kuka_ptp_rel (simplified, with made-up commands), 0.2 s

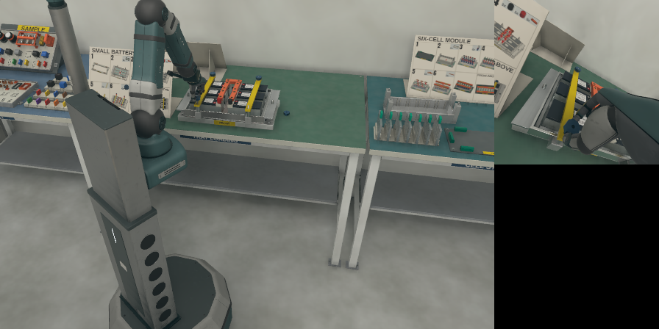R joints -29 17 132 -7 15, 459 248 989, -5 15 -99, 95 30 0, 12, tips 16 29 124, 16 67 125, 7 45 63. Torso joints 683. Base. Camera -553 -1097 1947, 54 56 -63, 71 -71 -1

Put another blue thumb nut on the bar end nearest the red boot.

PTP_REL {A1 0.01, A2 1.03, A3 0.14, A4 -1.19, A5 -0.01}
GRIP(0.0)
SET_thumb({thumb_x 1.6, thumb_y 0.3, thumb_z -0.1})
